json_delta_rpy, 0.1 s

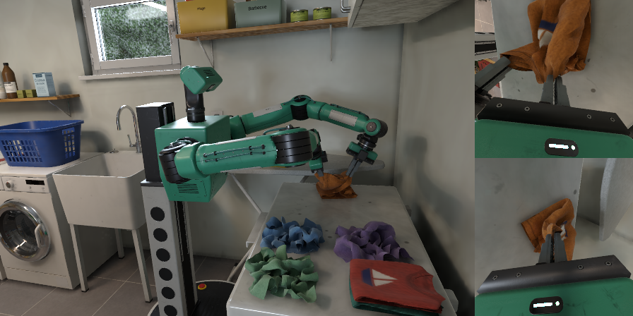R 538 138 110, 22 54 -81, -9 84 53, 3. L 656 143 108, -45 -3 -89, 90 -1 -45, 4. Base. Camera 531 -1210 551, -24 93 -26, 97 24 -6

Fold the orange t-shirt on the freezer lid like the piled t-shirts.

{"right": {"position": {"x": 0.0, "y": 3.8, "z": 9.8}, "rotation": {"roll": -2.1, "pitch": 0.0, "yaw": -0.5}, "grip": 0.00}, "left": {"position": {"x": 0.9, "y": 3.9, "z": 9.4}, "rotation": {"roll": -1.6, "pitch": -0.7, "yaw": -0.1}, "grip": 0.05}}
